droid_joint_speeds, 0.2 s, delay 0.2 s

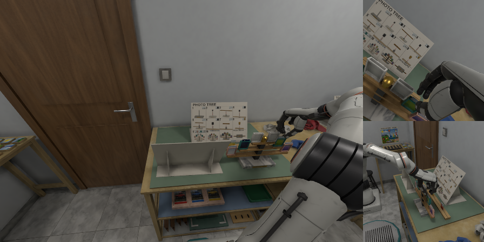R joints 59 20 74 15 79 -91, 505 -469 222, 7 -2 -100, 100 1 7, 15, tips 21 48 176, 33 84 178, 9 85 177, -14 58 83, -31 57 75. Torso joints 387. Base. Camera 30 146 636, 84 -8 -53, -9 -100 0

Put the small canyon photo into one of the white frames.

[0.00, 0.00, 0.00, 0.00, 0.00, 0.00, 0.86, 0.000, 0.000, 0.000, 0.000, 0.000, 0.000, 0.000, 0.000, 0.000, 0.000, 0.002, 0.011, -0.003, -0.005, 0.009, 0.000, 0.000, 0.000, 0.00]
